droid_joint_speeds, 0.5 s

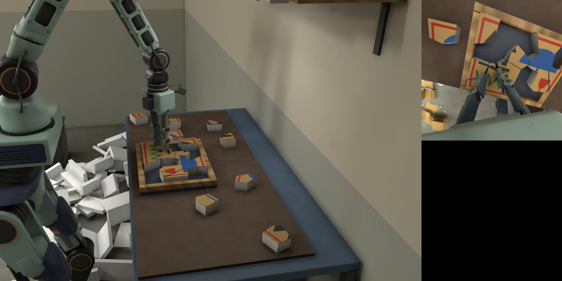R joints -8 27 4 125 -7 27 -14, 410 75 76, 1 -2 -100, 53 -85 2, 30. Torso joints 421. Base. Camera 320 -1149 683, 18 88 -44, 98 -20 1

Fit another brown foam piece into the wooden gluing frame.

[0.00, 0.00, 0.00, 0.00, 0.00, 0.00, 0.00, 0.65, 0.000, 0.000, 0.000, 0.000]
